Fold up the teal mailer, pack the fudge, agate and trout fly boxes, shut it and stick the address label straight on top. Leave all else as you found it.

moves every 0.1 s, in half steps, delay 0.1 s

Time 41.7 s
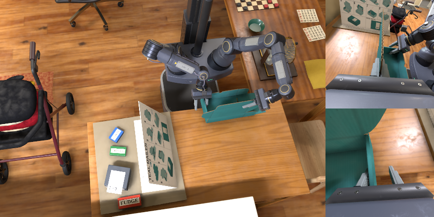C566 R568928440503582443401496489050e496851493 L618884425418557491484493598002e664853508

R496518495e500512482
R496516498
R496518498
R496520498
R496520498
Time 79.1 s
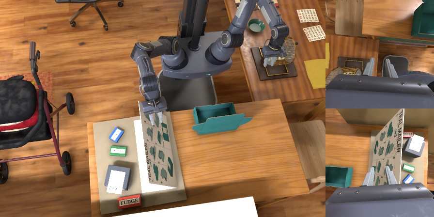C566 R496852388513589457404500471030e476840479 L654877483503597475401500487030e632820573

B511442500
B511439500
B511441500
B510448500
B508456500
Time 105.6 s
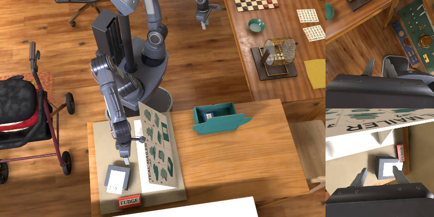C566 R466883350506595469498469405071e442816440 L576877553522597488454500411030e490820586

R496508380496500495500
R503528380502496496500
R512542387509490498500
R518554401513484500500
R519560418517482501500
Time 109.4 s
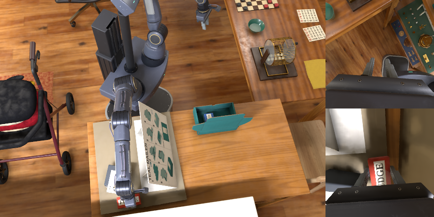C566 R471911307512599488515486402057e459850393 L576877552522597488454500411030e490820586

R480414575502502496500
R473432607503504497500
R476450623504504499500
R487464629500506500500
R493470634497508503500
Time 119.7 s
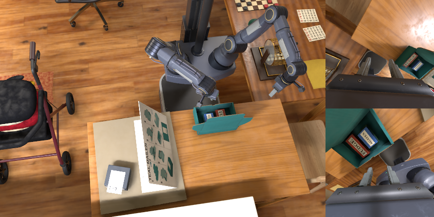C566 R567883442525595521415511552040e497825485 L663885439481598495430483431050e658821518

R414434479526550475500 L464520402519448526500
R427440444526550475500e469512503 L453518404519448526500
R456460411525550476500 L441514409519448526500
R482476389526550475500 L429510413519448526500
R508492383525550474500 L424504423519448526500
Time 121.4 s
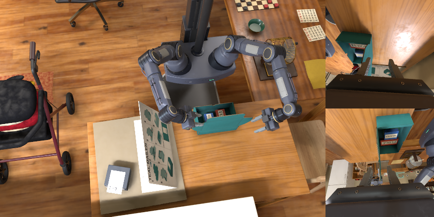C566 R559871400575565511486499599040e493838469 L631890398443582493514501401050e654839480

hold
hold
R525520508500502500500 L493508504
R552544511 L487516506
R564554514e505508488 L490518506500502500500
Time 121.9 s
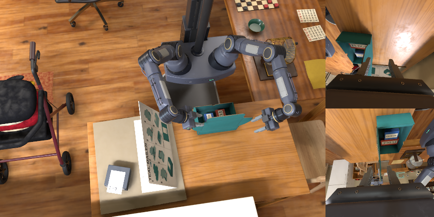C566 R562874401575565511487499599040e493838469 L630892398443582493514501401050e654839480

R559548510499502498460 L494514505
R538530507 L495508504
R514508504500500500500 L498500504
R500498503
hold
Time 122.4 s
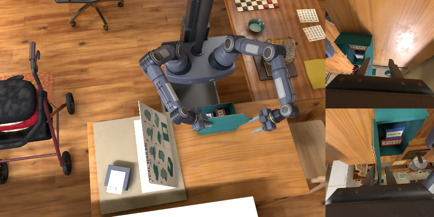C566 R573883402576565510487499599014e494839467 L629894399443582494513501401050e654839480

hold
L498500507
R498502501 L489502525
L481504545498500501500
L470500549498500513500
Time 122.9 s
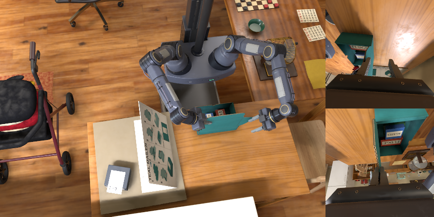C566 R573883402576565511487499599002e494839467 L628895402443582494513501401050e655835485

L464498541498500523500
L456498529496500529500
L450498521496500532500
R503504500 L446498517497500534500
L445496513497500534500
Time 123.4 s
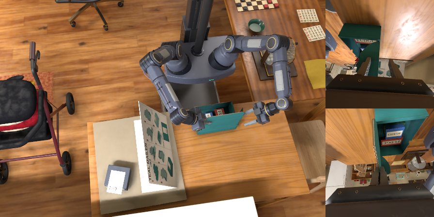C566 R572883402575565512486499599002e494839466 L618895410426567491513501401050e660833491

L451498495496500535500
L463500481496500532500
L476500481498498520500
L482498489498498507460
L489498496498500501460
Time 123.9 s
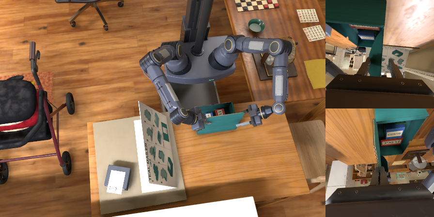C566 R572883402576565511487499599002e494839467 L608895408412547489513501401050e662838487

L496498501500500500460
hold
hold
hold
hold
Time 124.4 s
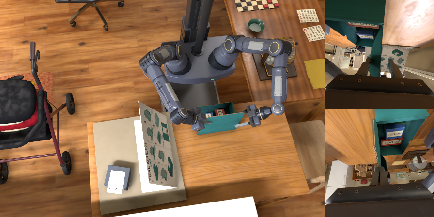C566 R572883402576565511486499599002e494839467 L607895407412547489512501401050e662838486

L500500500500500500460
L501500502500500500468
hold
L501498502
hold
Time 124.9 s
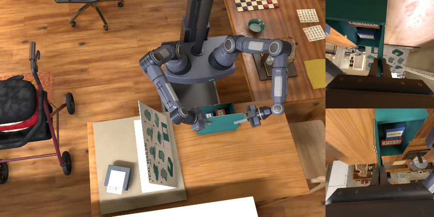C566 R572883402576565510487499599002e494839467 L607895407412547490512501401008e662838486

R500502503500500500540 L500498500500498500500
R500502503500500500540
R500500503500500500540
R500500503500500500540
R496492501500500500535
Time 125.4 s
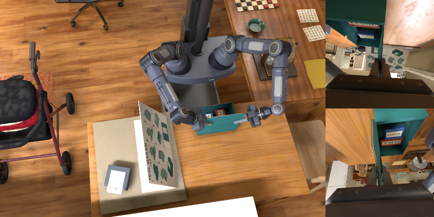C566 R572883402576565511487499599029e494839467 L607895407412547490512501401007e662838486

R470470499 L500500503
R441452492 L500502503
R425456477498500501500
R431480459500500506500
R448520442498500523500
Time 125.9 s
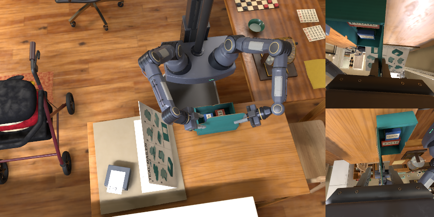C566 R558875397574566510487499599050e493840466 L607895407412547489512501401007e662838486

R472558442495500538500
R490584464496500529500
R498592494499500514500
R501570528498500510500
R509532550496500508500e479472534
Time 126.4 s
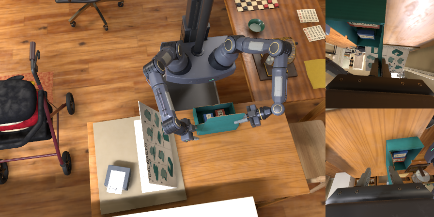C566 R554893390560580508488499599049e497844461 L607895407412547490512501401007e662838486

R519514560500500497500
R530514554504498483500
R539506540504498473500
R544500533504500468500
R549498530504500465500
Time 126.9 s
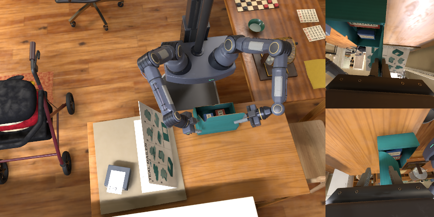C566 R562895402571569510488499599050e490841468 L607895408412547490511501401007e662838486

R550498525503500466500
R549496508503500466500
R540498492503500469500
R529498488502500480500
R519500494502500493460
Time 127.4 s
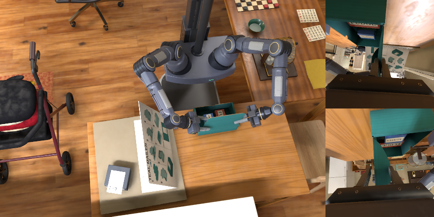C566 R572895403587547512487499599050e486848464 L607895407412546490512501401007e662838486

R511498501500500500460
R504498502500502500460
R501498502500502500460
R497498500500502500467
hold
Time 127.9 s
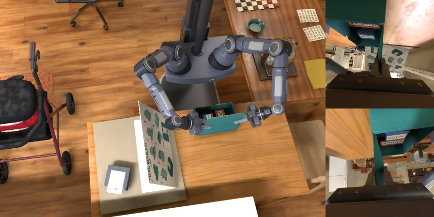C566 R574895403587547512487499599009e487848463 L607895407412546490512501401007e662838486

hold
R500498500
R500498500500502500540
R500498500500502500540
R500498500500504500540
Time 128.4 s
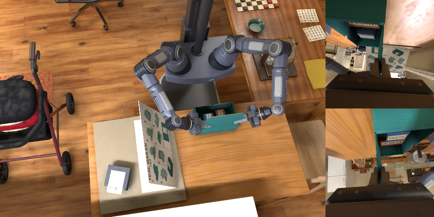C566 R574895403587547514486498599007e487848463 L607895407412546490511501401007e662839486

R500498500499504498540
R500500503499502498529
hold
hold
R501498502
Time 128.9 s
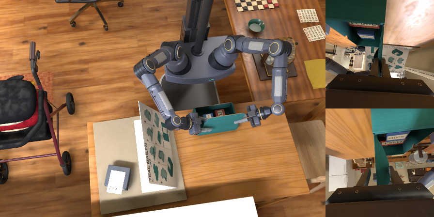C566 R574895403588547512487499599051e486848463 L607895407412546489512501401007e662838486

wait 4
R501496502
hold
hold
hold
R465480506
R430462507498500504500e476486528
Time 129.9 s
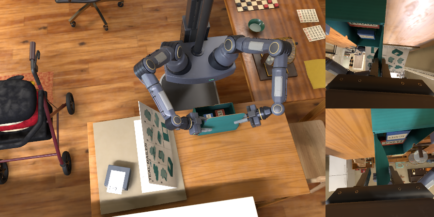C566 R572894403588547512487499599050e486847464 L607895407412546490512501401007e662838486

R414446497496498520500
R419444485493494538460 L500502506496500498500
R447450474492494549460 L498504520478500495500
R477460473493498553460 L496508535454498492500
R518462493489502549500 L495512544443498491500
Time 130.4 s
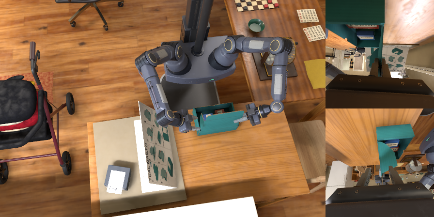C566 R555882399571569511484501599050e489841468 L606895410413546484513489401007e663837489

R551460517485504541500 L495516544441500490500
R576468546488504529464 L495522541441500490500
R589480568495502515500 L495526538441500490500
R589492590498500507500 L496528535444500490500
R587498602e506466547 L497528531450500490500e542522522
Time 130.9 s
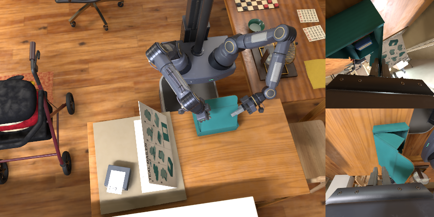C566 R574875412550587503486505599010e503828476 L605900420417536457510434425007e671832506

R585504612497500505500e507468549 L498520523468500493500e533520511
R578510607493502511500e515472542 Le511508501
R576524598492502512500
R564540582491502511500 L500502503500500500500
R544554565492502506500 L498504504499500498500
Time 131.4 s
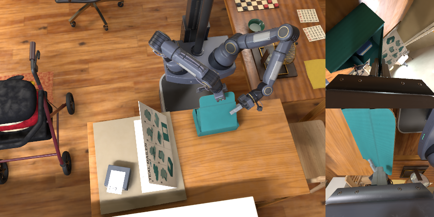C566 R595880438542591497486509599000e507821486 L604903423418532452508423436007e675835507

R522562547493502501500 L498504504497500500500
R507566530487502498500
R501566517482504497500
R501564502478504495500
R501558489475504495500
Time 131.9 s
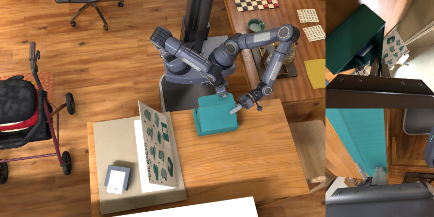C566 R598895445542589485490521597000e508819490 L605904423418532452506422438007e676835507

R501550476474506494500 L497496500501500502500
R502546472476506494500 L497498503497500503500
R501540473487502498500 L497502505491500502500
R502532480496500501500 L496506511483500501500
R499528490 L496512514476500499500
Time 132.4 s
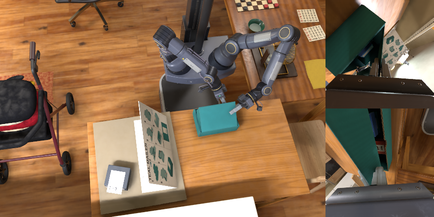C566 R599907439546583467494540592000e512819490 L605905424419529449506417445007e678837507

R497526503 L496516517472500498500
R495524510 L496520517468502496500
R493510514 L495520515471502496500
R483464517507500502500 L496514511480502498500
R469420516515498503500
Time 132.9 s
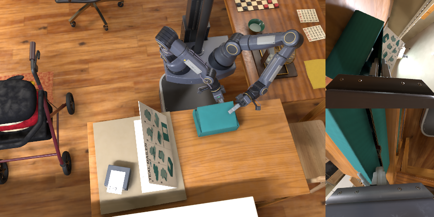C566 R598910442545584469493537593000e512818491 L604909426420518442503406467007e687847507

R457422487520496504500
R454460455521494506500
R456504443520496504500e483524452
R463536453515498503500 L498502501500500500511
R476530475508498501500
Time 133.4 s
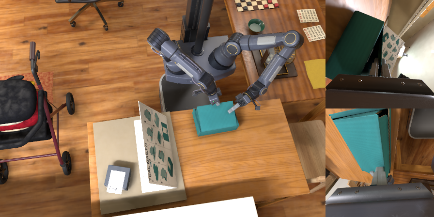C566 R587903433543589485489521597000e504822486 L604910427420518443502406467007e687847507

R489512491
R493506498
hold
hold
L504498505
L529492522
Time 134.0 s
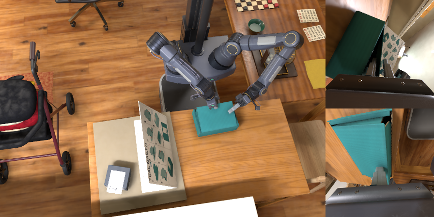C566 R586904432543589487489520597000e503823484 L604910427420518443503406467018e687848507

L558486543
L576480556
R500502503 L578480557500502500500
R498514507 L548488538
R496528511 L519496516
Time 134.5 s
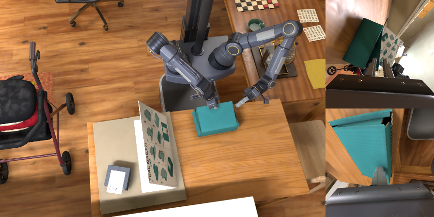C566 R586905432543589486489520597000e503823484 L620906438420518443502406467018e683837522

R496538511
R498538510
R498534507 L497498503
R498526507
R498516504
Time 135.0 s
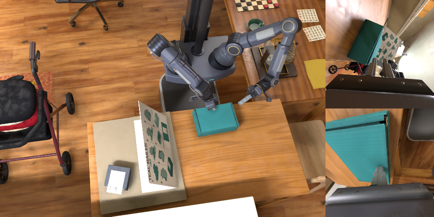C566 R586914434543589486489520597000e505824481 L621906439420518443502406467018e683837522

hold
hold
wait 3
L497498500
hold
hold
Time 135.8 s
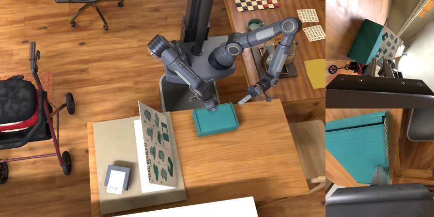C566 R586915434543589486489520597000e505824481 L621906438420518443502406467018e683837522

hold
R493480504 L521502469504506480512
R484460506498496501500 L547506434509512461500
R462456511494478508500 L562502416511514448500
R443464519489458515500 L571498411513516444500
R434470524486448517500 L578486413513516441500
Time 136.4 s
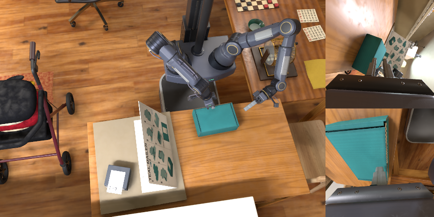C566 R580909436540591488477522595000e500822488 L631907424424544453472412462029e676833513

R433472526486448520500 L583474422515516440500
R430472525484446521500 L590454439515516437500
R433472526486446520500 L591440459515516440500
R433472526486446520500 L589426482513516441500
R433472526486448520500 L585420504513516441500
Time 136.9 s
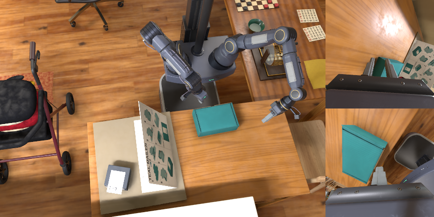C566 R562901442528596492431526568000e494819502 L655896408454584471426446460030e667832500

R431472527486446520500 L580416526515516440500
R431472527486446520500 L577414542515516440500
R433472526486446520500 L572418557515518440500
R433472526486446520500 L567422569515518440500
R433472526486448520500 L562428579516518442500
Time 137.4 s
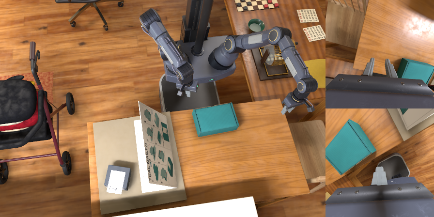C566 R544894448515598489404517522000e495816522 L676874417502599487405498469030e658826502

R433472526486448520500 L558432587516518442500
R433472526486446520500 L556440597518518440500
R433472526486446520500 L551446604518518440500
R434472524486446520500e521510574 L548456606518518440500
R438474523484450519500 L548460609518518440500
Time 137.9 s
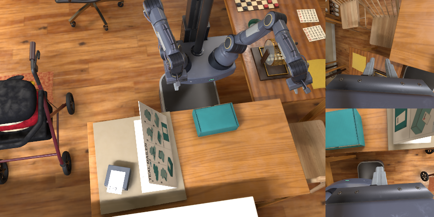C566 R526886455505598480404500473000e500817542 L691857441552585496415552486030e653818523

R463484515492470512500 L545466609517518443500
R487494506 L539472598514516449500
L523486562510510468500
R500500500500500500500 L507496523
hold
